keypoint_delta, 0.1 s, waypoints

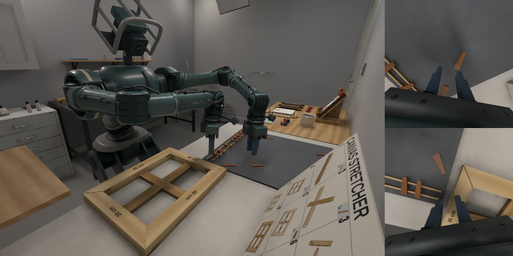R 77 338 654, 0 100 0, -11 0 -99, 28. L 250 352 673, 0 100 1, 17 0 -99, 31. Base. Camera 422, 0 35 94, 100 0 0

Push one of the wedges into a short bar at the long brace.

R517510571516500494482500504 L500527476494499499511499501 B500500500
